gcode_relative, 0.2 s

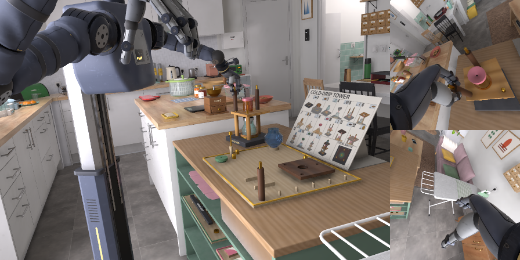R 374 -500 499, 0 0 -100, 100 0 0, 96, tips 15 -12 123, 21 106 124, 4 106 125, -13 107 122, -28 104 102. L 330 685 267, 1 1 -100, -49 -87 -1, 14, tips 15 -31 124, 24 -59 125, 6 -62 125, -10 -43 56, -22 -42 51. Base. Camera 564 -992 496, -27 93 -24, 96 25 -9

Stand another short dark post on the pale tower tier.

T2 G91 G1 X-0.2 Y-0.7 Z-3.6 A0.0 B0.0 C0.0 S0.0
